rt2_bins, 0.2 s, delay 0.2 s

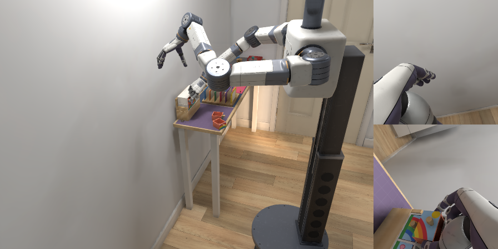R 621 -420 152, 57 -16 -81, 29 96 1, 33, tips 15 14 124, 15 78 125, 6 45 63, -11 42 56, -22 42 51. L 642 -46 523, 0 0 -100, -100 0 0, 96, tips 15 12 123, 21 -106 124, 4 -106 125, -13 -107 122, -28 -104 102. Camera 353 1278 1020, 16 -84 -53, -99 -14 -7

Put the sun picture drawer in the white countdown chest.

0 128 128 127 128 128 128 171 127 116 130 127 139 130 128 128 128 128 128 128 128 128 128 128 128 128 128 128 128 0 128 128 128 128 128 128 128 128 128 128 128 128 128 128 128
